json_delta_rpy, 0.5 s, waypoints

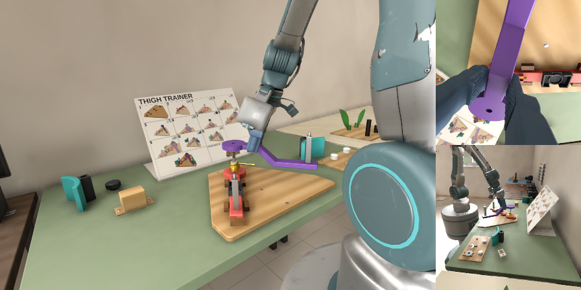R 467 6 114, 20 24 -95, -79 62 -1, 29. Base. Camera -110 261 321, 93 -24 -29, -27 -96 -7

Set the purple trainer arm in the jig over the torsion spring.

{"arm": {"position": {"x": 1.0, "y": 0.4, "z": -14.8}, "rotation": {"roll": 0.0, "pitch": 0.6, "yaw": 0.0}, "grip": 0.00}, "base": {"forward": 0.0, "left": 0.2, "turn_left": 0.0}}
